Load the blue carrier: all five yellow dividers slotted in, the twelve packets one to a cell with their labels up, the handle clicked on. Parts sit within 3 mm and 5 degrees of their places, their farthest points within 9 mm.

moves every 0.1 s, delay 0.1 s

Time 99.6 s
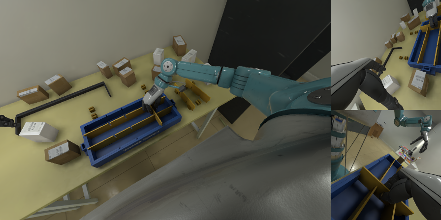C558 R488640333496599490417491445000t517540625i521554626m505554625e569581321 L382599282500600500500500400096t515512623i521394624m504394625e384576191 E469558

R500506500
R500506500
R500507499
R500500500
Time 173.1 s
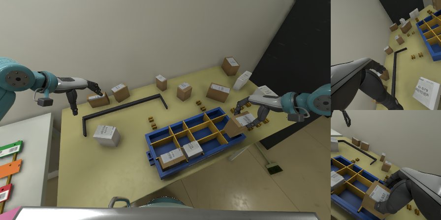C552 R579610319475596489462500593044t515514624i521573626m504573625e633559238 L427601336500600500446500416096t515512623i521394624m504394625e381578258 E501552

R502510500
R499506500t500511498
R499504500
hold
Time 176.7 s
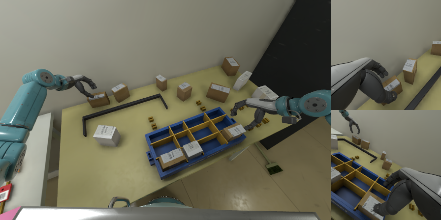C552 R580611324472595488459500591057t515510625i521582626m504582625e632564242 L409624377544590508521499402058t515487625i521416625m504414625e401584277 E501552

R508468519497495505500 L493510513502492497500
R507478517498496504500 L498508505t500504500
R503489510499497502500 L498506501
R500497505499499501500 L499505501m499497500
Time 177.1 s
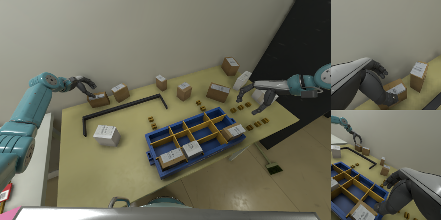C552 R583601331467593483453500588055t515512624i521582626m504582625e629565250 L408628380545588513527500404060t515491624i521415625m505418625e403585279 E501552

L499502501
R500500500 Lm499496500
Lm499496500
Lm499495500
hold
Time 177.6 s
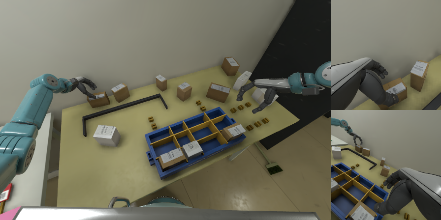C552 R583600331467593482453500588055t515512624i521582626m504582625e629565250 L408628380545588514528501404061t515491625i521415625m504416626e403585279 E501552

Lm499495500
R499501501 Lm499495499
R499501502
Lm499495499
hold
Lm499494500
hold
L498505502t500495500i500505500m499504500
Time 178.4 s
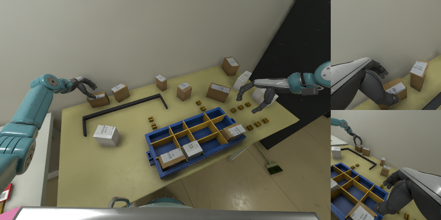C552 R582600331467593482453500588055t515512624i521582626m504582625e628566251 L408628380545588514528501404061t515491625i521415625m504415625e403585279 E501552

L498513502m500505500
L498519502i500505500m500505500
L499516501t500496500i500505500m500505500
L500511500t500496500i500505500m500505500
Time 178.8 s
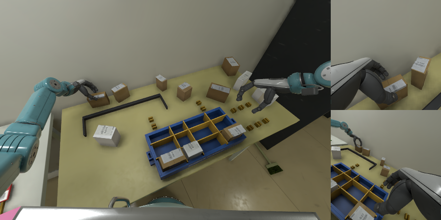C552 R583601331467593482453500588055t515512624i521582626m504582625e628566250 L407635380545588513528501404050t515486625i521421625m504422625e405585280 E501552

L500507500t500496500i500505500m500505500
L500504500t500496500i500505500m500505500
Lt500496500i500505500m500505500
Lt500496500i500505500m500505500
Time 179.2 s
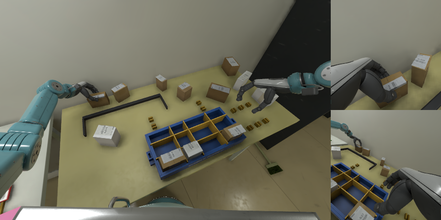C552 R583601331467593482453500588055t515512624i521582626m504582625e629566250 L407637380545588513527500404039t515482625i521427625m504428625e406585281 E501552

Lt500495500i500505500m500502500
Lt499500500i500505500m500500499
Lt500497499i500501499m500502499
Lt500492499i500503499m500504499
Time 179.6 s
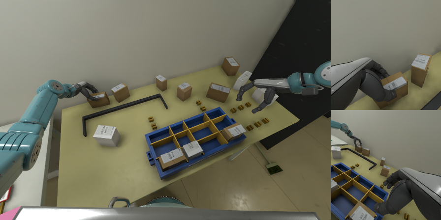C552 R583601331467593482453500588055t515512624i521582626m504582625e629566250 L407637380545588513527500404037t515482625i521431626m504430625e406585281 E501552

Lt501487498i500505499
L500494500i500506499m500504499
L500483499i500507499m500505499
L508475495
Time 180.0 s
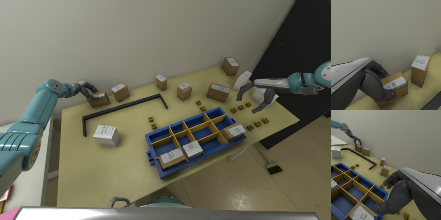C552 R583601331467593482453500588055t515512624i521582626m504582625e629566250 L407634380545588513527500404034t515480625i521430625m504430625e405585280 E501552

L522475486500499500500
L534480478
L541487473500499500500
L544492471500498499500
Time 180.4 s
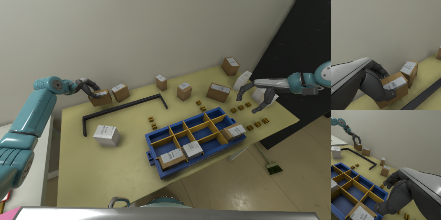C552 R583601331467593482453500588055t515512624i521582626m504582625e629566250 L420625372544589514529500404034t515480625i521431626m504430626e402592269 E501552

L546494470
L546494471500499499500
L545494471500499500500
L545494471500499500500
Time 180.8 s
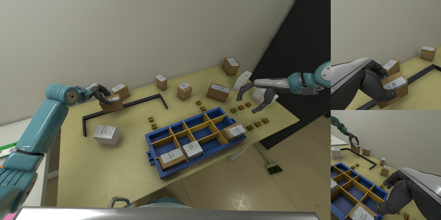C552 R583601331467593482453500588055t515512624i521582626m504582625e629566250 L439623358544588515532501405034t515480625i521431626m504431626e405599260 E501552

L545494471499499499500
L545494471499499499500
L545495471500499500500
L545495471500499500500
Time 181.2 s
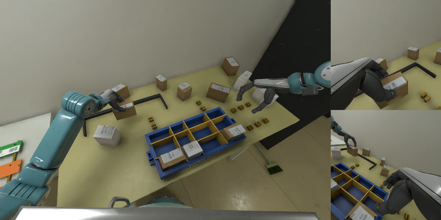C552 R583601331467593482453500588055t515512624i521582626m504582625e629566250 L458620345544588516534500406034t515480625i521431626m504430626e413606254 E501552

L545495471500499500500
L545494471500499500500
L544494471499498500500
L544495471e528508494
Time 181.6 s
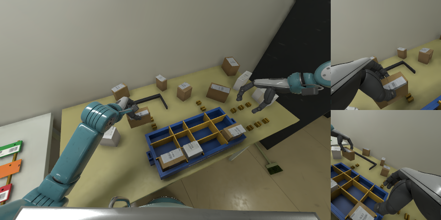C552 R583601331467593482453500588055t515512624i521582626m504582625e629566250 L477618332543588517536500407034t515480625i521431626m504431626e425611250 E501552

L544495471500499500500e521504499
L539495474500499500500e511500508
L532496480e503497514
L521499487e499496512
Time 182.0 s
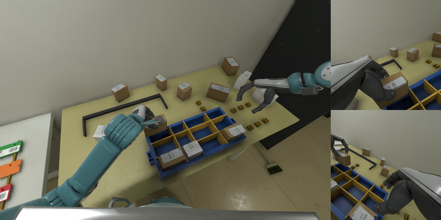C552 R583601331467593482453500588055t515512624i521582626m504582625e628566250 L494616321543588518538501407034t515480625i521431626m504431626e431611253 E501552

L509503494e498498504
L501506499e498500499
L499506500e498501498
L500503500e499500499
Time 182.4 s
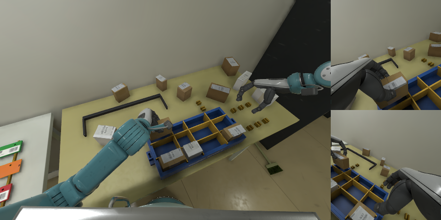C552 R583601331467593482453500588055t515512624i521582626m504582625e629566250 L496618320543588518538500407034t515480625i521431626m504431626e430611253 E501552

hold
hold
hold
L499506501
L499511502
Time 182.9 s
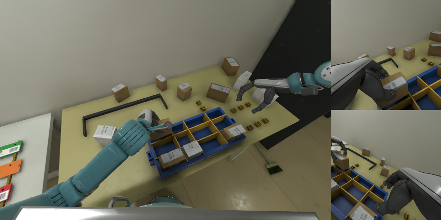C552 R583601331467593482453500588055t515512624i521582626m504582625e629566250 L496619320543588518538500407034t515480625i521431626m504431626e430611253 E501552

L499509501500499501500
L500505500
L504504499
L508504498
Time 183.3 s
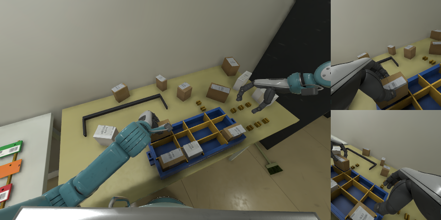C552 R583601331467593482453500588055t515512624i521582626m504582625e628566250 L496622320542589518538500408034t515480625i521431626m504431626e430612252 E501552

L505505498
L500508500
L497514501
L497518501
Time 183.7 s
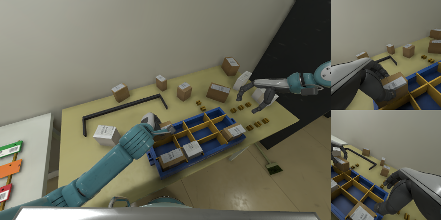C552 R583601331467593482453500588055t515512624i521582626m504582625e628566250 L497625320542589518538500408034t515480625i521431626m504431626e430612250 E501552

L499518500
L500517499e494500496
L500513500
L499509500
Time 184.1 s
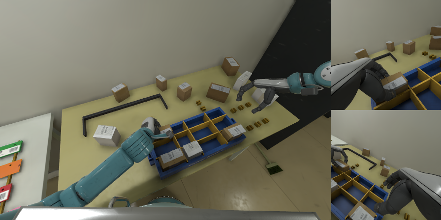C552 R583601331467593482453500588055t515512624i521582626m504582625e628566250 L497633320542589518538500408034t515480625i521431626m504431626e428612248 E501552

L500505500
hold
L500500500
hold
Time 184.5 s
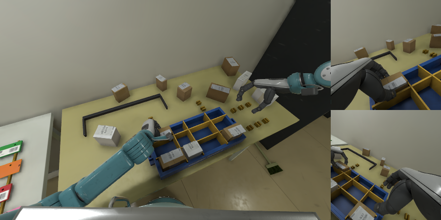C552 R583601331467593482453500588055t515512624i521582626m504582625e628566250 L497635320542589518538500408034t515480625i521431626m504431626e428612248 E501552

Lt501492499i499505499
L500501500t500497500i500502500m500501500
L500502500t500501500i500499500m500499500
Lt500501500i500498500m500498500
Lt500502500i500498500m500498500
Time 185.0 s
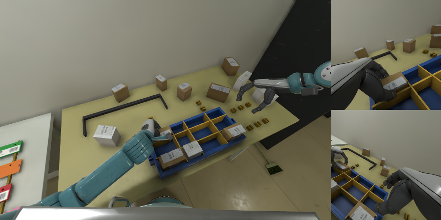C552 R583601331467593482453500588055t515512624i521582626m504582625e628566250 L497635320542589518538500408037t515482625i521429626m504429626e427612247 E501552

Lt500502500i500497500m500497500
L500498500t500505500i500493500m500493500
L500489500t500503500i500494500m500494500
L500479500t500500499
